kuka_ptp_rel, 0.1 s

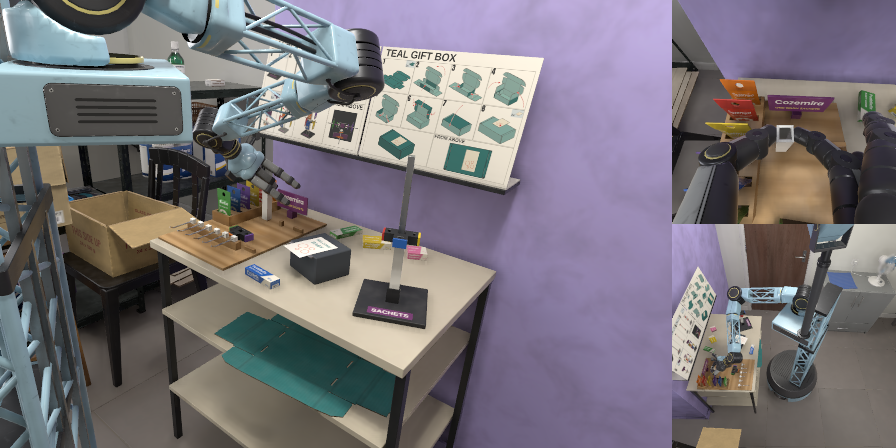R joints -15 99 63 108 28 -82 22, 464 610 128, 63 33 -71, 48 -88 2, 15, tips 0 -19 175, 30 108 170, 0 19 177, -30 107 170. Torso joints 730. Base. Camera 111 -693 552, 39 84 -37, 92 -39 7

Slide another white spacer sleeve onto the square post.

PTP_REL {A1 0.41, A2 -0.50, A3 0.38, A4 0.79, A5 0.41, A6 -0.34, A7 -0.19}
GRIP(0.4)
SET_index({index_x 0.0, index_y -3.1, index_z 1.6})
SET_ring({ring_x 0.0, ring_y -1.2, ring_z 0.4})
